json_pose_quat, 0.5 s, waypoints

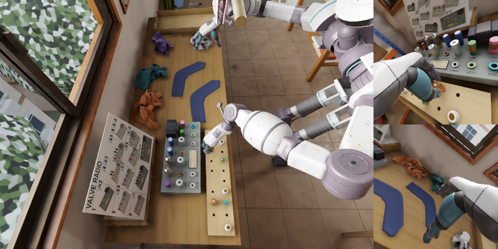R 708 -295 1052, 0 0 -100, 100 0 0, 119, tips 21 -14 152, 30 130 154, 6 130 155. L 737 297 889, 1 0 -100, -79 -61 0, 19, tips 21 -38 153, 34 -76 154, 8 -77 154. Base. Camera 817 735 1867, 4 -51 -86, -100 4 -7
{"right": {"position": [0.708, -0.295, 1.052], "rotation": [0.000, -0.707, -0.707, 0.000], "gripper": 0.119, "thumb": [0.021, -0.014, 0.152], "index": [0.030, 0.130, 0.154], "middle": [0.006, 0.130, 0.155]}, "left": {"position": [0.737, 0.297, 0.889], "rotation": [0.001, -0.897, 0.442, -0.003], "gripper": 0.019, "thumb": [0.021, -0.038, 0.153], "index": [0.034, -0.076, 0.154], "middle": [0.008, -0.077, 0.154]}, "base": [0.000, 0.000, 0.000]}

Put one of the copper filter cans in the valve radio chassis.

{"left": {"position": [0.803, 0.302, 0.964], "rotation": [0.001, -0.897, 0.442, -0.002], "gripper": 0.004, "thumb": [0.022, -0.048, 0.150], "index": [0.033, -0.071, 0.153], "middle": [0.009, -0.073, 0.152]}}
